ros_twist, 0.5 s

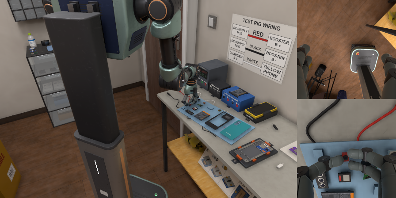R 456 -231 17, 0 0 -100, 89 -46 0, 6, tips 0 -13 130, 12 10 131, -12 10 131. L 540 308 251, 0 0 -100, 0 -100 0, 126, tips 0 75 145, 12 -74 147, -12 -74 147. Base. Camera -626 -538 775, 74 41 -54, 45 -89 -6

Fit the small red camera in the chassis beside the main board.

right_twist: {linear: {x: 0.000, y: 0.000, z: 0.027}, angular: {x: 0.00, y: 0.00, z: 0.00}}
right_gripper: {position: 0.000}
right_thumb: {thumb_x: 0.000, thumb_y: 0.000, thumb_z: 0.000}
right_index: {index_x: 0.000, index_y: 0.000, index_z: 0.000}
right_middle: {middle_x: 0.000, middle_y: 0.000, middle_z: 0.000}
left_twist: {linear: {x: 0.000, y: 0.000, z: 0.000}, angular: {x: 0.00, y: 0.00, z: 0.00}}
left_gripper: {position: 0.126}
left_thumb: {thumb_x: 0.000, thumb_y: 0.000, thumb_z: 0.000}
left_index: {index_x: 0.000, index_y: 0.000, index_z: 0.000}
left_middle: {middle_x: 0.000, middle_y: 0.000, middle_z: 0.000}
cmd_vel: {linear: {x: 0.000, y: 0.000}, angular: {z: 0.000}}
